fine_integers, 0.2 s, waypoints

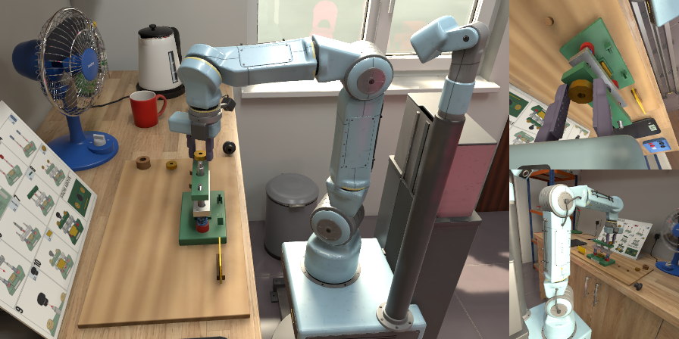R 386 39 153, 0 0 -100, -93 36 0, 29. Base. Camera 358 889 664, -8 -84 -54, -100 8 1
38585,3929,15288,-17836,25860,-40,2906,0,0,0

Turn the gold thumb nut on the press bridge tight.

38912,4468,15306,-12190,28960,-41,2192,1,14,1
